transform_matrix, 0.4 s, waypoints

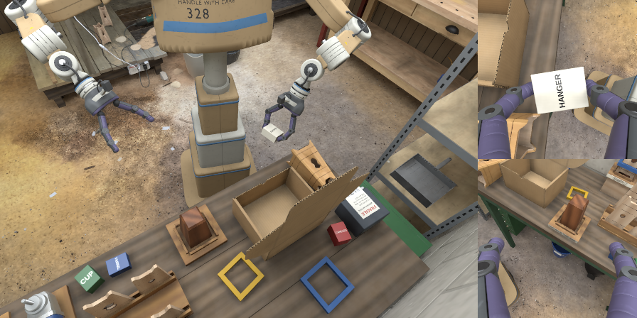R 432 -311 280, 57 57 -60, 76 -64 11, 126, tips 0 -74 146, 0 74 147. L 422 131 174, 26 -50 -83, -88 -47 0, 54, tips 0 39 146, 0 -32 146. Base. Camera 1005 -148 896, -56 15 -81, 22 98 4
right matrix: 0.319 0.760 0.566 0.432 0.521 -0.640 0.565 -0.311 0.791 0.114 -0.601 0.280; gripper: 0.126; thumb: 0.000 -0.074 0.146; index: 0.000 0.074 0.147
left matrix: 0.393 -0.881 0.263 0.422 -0.728 -0.473 -0.496 0.131 0.562 0.003 -0.827 0.174; gripper: 0.054; thumb: 0.000 0.039 0.146; index: 0.000 -0.032 0.146
base: 0.000 0.000 0.000

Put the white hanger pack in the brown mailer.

right matrix: 0.320 0.761 0.565 0.432 0.522 -0.639 0.565 -0.311 0.790 0.114 -0.602 0.280
left matrix: 0.392 -0.881 0.263 0.422 -0.728 -0.472 -0.497 0.131 0.562 0.003 -0.827 0.173; gripper: 0.040; thumb: 0.000 0.025 0.144; index: 0.000 -0.011 0.141
base: 0.067 0.010 -0.067
